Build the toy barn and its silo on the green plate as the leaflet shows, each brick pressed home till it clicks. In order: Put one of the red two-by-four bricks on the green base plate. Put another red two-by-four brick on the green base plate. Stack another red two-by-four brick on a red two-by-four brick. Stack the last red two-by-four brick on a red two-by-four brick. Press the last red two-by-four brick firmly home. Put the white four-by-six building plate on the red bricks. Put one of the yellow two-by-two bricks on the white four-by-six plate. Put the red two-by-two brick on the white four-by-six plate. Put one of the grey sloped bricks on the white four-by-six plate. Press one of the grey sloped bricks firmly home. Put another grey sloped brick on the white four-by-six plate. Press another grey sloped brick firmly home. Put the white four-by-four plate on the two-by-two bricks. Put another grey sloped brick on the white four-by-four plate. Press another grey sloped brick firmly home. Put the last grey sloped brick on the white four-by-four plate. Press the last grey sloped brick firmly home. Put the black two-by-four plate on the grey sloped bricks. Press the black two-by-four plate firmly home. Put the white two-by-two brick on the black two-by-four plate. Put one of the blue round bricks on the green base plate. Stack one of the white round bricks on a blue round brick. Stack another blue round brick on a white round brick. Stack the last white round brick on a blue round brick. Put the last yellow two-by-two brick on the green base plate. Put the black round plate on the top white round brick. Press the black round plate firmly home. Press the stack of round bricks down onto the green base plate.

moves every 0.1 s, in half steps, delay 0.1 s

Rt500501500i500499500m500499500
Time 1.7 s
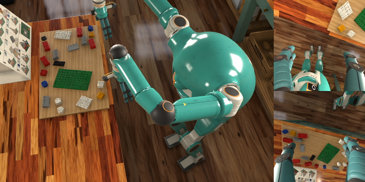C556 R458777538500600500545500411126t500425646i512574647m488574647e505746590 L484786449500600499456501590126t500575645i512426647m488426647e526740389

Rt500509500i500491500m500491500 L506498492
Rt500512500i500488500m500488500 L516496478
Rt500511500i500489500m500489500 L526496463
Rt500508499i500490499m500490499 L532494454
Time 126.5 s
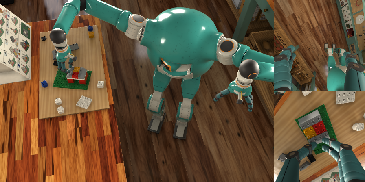C556 R411812500500600500453500412014t500484646i512515647m488515647e428763572 L606781424500600500404500529126t500575645i512426647m488426647e669758442

R500516500
R500518500
R500516500
R500522500
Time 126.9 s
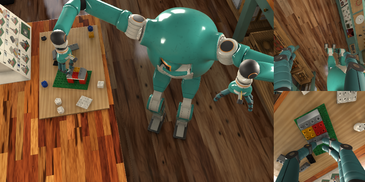C556 R412814500500600500453500412014t500484645i512515646m488515647e428763573 L606781424500600500404500529126t500575645i512426647m488426647e669758442

R500524500
R500524500
R498524501
hold
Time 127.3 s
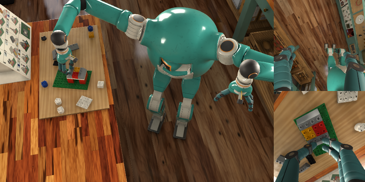C556 R412815500500600500453500412013t500485644i512515646m488515647e428763573 L606781424500600500404500529126t500575645i512426647m488426647e669758442

R496522501t500501500m500498499
Rt500504499i500497499m500495498
Rt500508497i500494498m500493497
Rt500511496i500492498m500492497
R496520499t500508498i500494499
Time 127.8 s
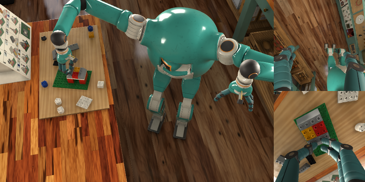C556 R411815500500600500453500412005t500488642i512512644m488509644e428763573 L606782424500600500404500529126t500575645i512426647m488426647e670758442

R498512501t500501501i500499501m500500501
R499502504t500495503i500502503m500503502
R499490504t500495503i500502503m500502502
R499476503t500497502i500501502
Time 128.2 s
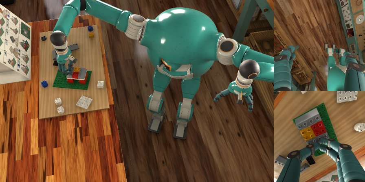C556 R411815499500600500453500412001t500491643i512511644m488508645e428763572 L606781424500600500404500529126t500575645i512426647m488426647e670758442

R500474500t500494502i500504501m500507501
Ri500504501
Ri500503501
Rm500502501
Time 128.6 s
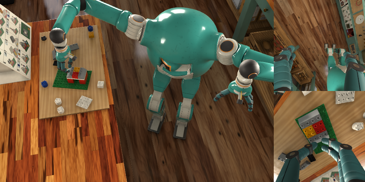C556 R411811500500600500453500412010t500486645i512514646m488513646e428763572 L606781424500600500404500529126t500575645i512426647m488426647e669758442

hold
Rt500496501i500503501m500503501
Rt500482505i500517504m500517504
Rt500466506i500533505m500537505
Rt500451501i500549500m500550500
Rt500458496i500540497m500539497
